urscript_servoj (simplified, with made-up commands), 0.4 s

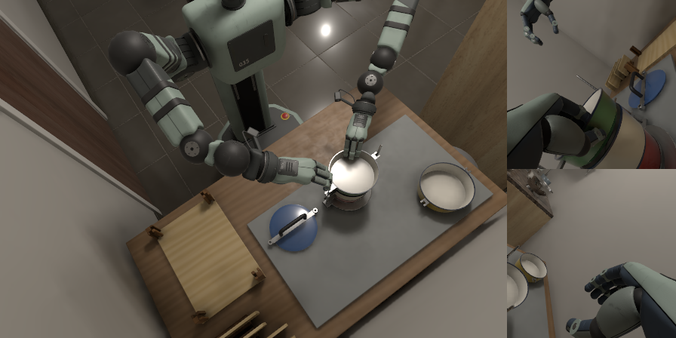R joints 149 17 8 90 -35 -21 -38, 587 -87 345, 23 33 -91, 53 75 41, 40, tips 13 13 104, 17 66 105, 3 66 105, -10 66 103. L joints 111 56 47 122 -5 15 -90, 505 91 141, 36 -34 -87, -56 66 -49, 0, tips 16 -39 103, 17 -49 105, 2 -53 106, -10 -42 102. Torso joints 662. Base. Camera 802 -250 1031, -41 8 -91, 48 87 -14
right: servoj([2.6028, 0.2962, 0.1444, 1.5673, -0.6082, -0.3684, -0.6549])
right: rq_move(130)
right: set_thumb([0.013, 0.013, 0.104])
right: set_index([0.017, 0.066, 0.105])
right: set_middle([0.003, 0.066, 0.105])
right: set_ring([-0.010, 0.066, 0.103])
left: servoj([1.9326, 0.9703, 0.8198, 2.1359, -0.0817, 0.2560, -1.5753])
left: rq_move(255)
left: set_thumb([0.016, -0.039, 0.103])
left: set_index([0.017, -0.049, 0.105])
left: set_middle([0.002, -0.053, 0.106])
left: set_ring([-0.010, -0.042, 0.102])
set_torso([0.662])
set_base([0.000, 0.000, 0.0000])

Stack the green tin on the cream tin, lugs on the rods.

right: servoj([2.6035, 0.2963, 0.1441, 1.5682, -0.6083, -0.3683, -0.6551])
right: rq_move(128)
right: set_thumb([0.013, 0.014, 0.104])
right: set_index([0.017, 0.065, 0.105])
left: servoj([1.9014, 0.9630, 0.8104, 2.1260, -0.1179, 0.2616, -1.6042])
left: set_thumb([0.017, -0.070, 0.082])
left: set_index([0.016, -0.024, 0.092])
left: set_ring([-0.009, -0.036, 0.099])
